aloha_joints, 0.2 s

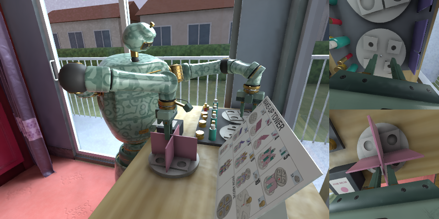R joints 123 14 -103 103 -103 94 14, 460 -8 117, 0 0 -100, 68 -73 0, 17. L joints 123 71 -105 101 133 -111 3, 501 409 118, 0 0 -100, 89 46 0, 37. Torso joints 203. Base. Camera 989 -305 469, -82 44 -37, 49 87 -4
[2.147, 1.233, -1.832, 1.764, 2.314, -1.940, 0.058, 0.34, 2.146, 0.242, -1.789, 1.793, -1.791, 1.640, 0.251, 0.15, 0.203, 0.000, 0.000, 0.000]

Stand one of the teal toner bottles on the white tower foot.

[2.147, 1.233, -1.832, 1.764, 2.314, -1.940, 0.059, 0.34, 2.211, 0.272, -1.762, 1.786, -1.743, 1.698, 0.188, 0.15, 0.203, 0.000, 0.000, 0.000]
